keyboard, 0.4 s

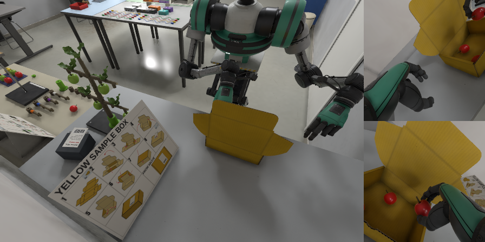R 157 583 519, -4 97 -23, -32 -23 -92, 35, tips 14 24 124, 23 75 125, 5 74 125, -10 43 56, -22 42 51. L 477 568 407, -16 98 -14, 74 21 64, 47, tips 15 -16 124, 24 -78 125, 6 -78 125, -9 -40 66, -21 -39 60. Base. Camera 1497, -5 75 66, 100 6 0

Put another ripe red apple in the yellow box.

R> d36 f62 s30 i3 q2 j1 x15
